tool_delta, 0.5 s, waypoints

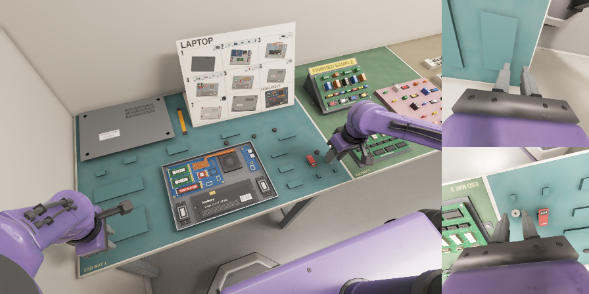R 395 677 399, 0 100 0, -94 0 -33, 28. L -272 639 124, 0 100 0, 32 0 -95, 25. Base. Camera 712, 2 84 54, 100 -2 0

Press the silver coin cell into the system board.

R498500513500500500500 L500500500 B500500500
